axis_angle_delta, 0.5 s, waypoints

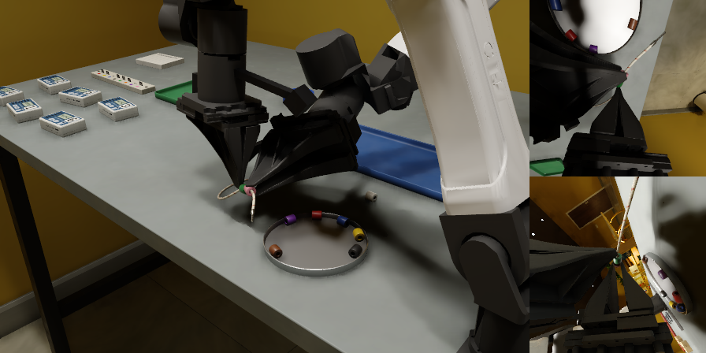R 366 287 63, -25 94 -21, -23 -27 -94, 11. L 393 288 62, 1 13 -99, 24 96 13, 0. Camera -32 698 358, 61 -65 -45, -75 -66 -5

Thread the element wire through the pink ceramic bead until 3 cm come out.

right position: 0.0 0.0 0.0; gripper: 0.9
left rotation: 0.87 0.02 0.49 0.1
